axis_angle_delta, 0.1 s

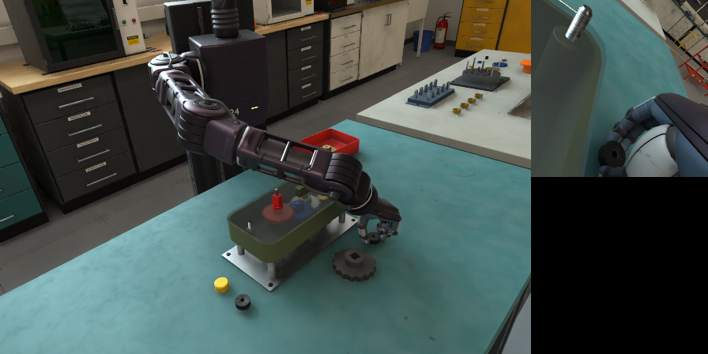R 546 121 15, 0 0 -100, -3 100 0, 20, tips 12 21 104, 20 54 105, 6 54 105, -8 34 54, -18 33 49. Camera 1030 -274 518, -81 29 -51, 37 93 -6

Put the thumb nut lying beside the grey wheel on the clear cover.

position: -0.2 0.0 1.9; gripper: 0.5; thumb: 0.1 1.2 -0.2; index: -0.1 -0.6 -0.1; middle: -0.1 -0.4 -0.1; ring: 0.0 0.0 -0.2; little: 0.0 0.0 -0.1
